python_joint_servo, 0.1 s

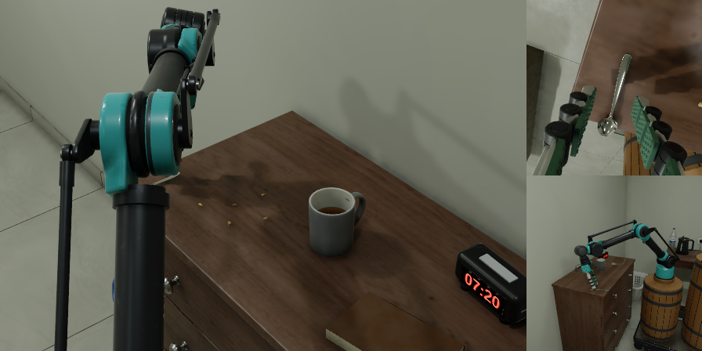R joints -52 47 103 13 104 -137, 630 585 52, -32 -7 -95, 18 -98 1, 40. Camera -14 -638 988, 48 66 -58, 80 -60 -3
arm.servo_j([-0.907, 0.825, 1.791, 0.220, 1.821, -2.385])
arm.gripper.move(0.040)

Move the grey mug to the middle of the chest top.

arm.servo_j([-0.908, 0.828, 1.803, 0.226, 1.811, -2.387])
